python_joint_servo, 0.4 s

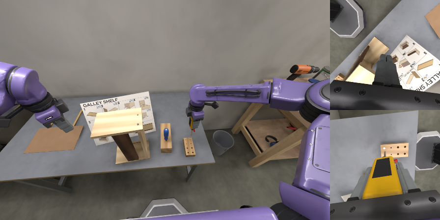R joints 122 37 48 102 -47 -81 -20, 502 -193 235, -1 -7 -100, -100 -9 1, 46. L joints 119 80 82 118 55 133 117, 408 346 384, 1 0 -100, 80 60 0, 0. Torso joints 827. Base. Camera 130 -6 762, 67 -5 -74, -8 -100 0
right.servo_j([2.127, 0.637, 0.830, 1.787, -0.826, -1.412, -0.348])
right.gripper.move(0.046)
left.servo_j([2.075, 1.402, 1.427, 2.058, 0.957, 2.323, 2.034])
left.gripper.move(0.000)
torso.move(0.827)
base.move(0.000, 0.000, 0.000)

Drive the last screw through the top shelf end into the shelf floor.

right.servo_j([2.080, 0.717, 0.839, 1.793, -0.883, -1.351, -0.411])
right.gripper.move(0.036)
left.servo_j([2.077, 1.402, 1.427, 2.057, 0.955, 2.326, 2.032])
left.gripper.move(0.005)
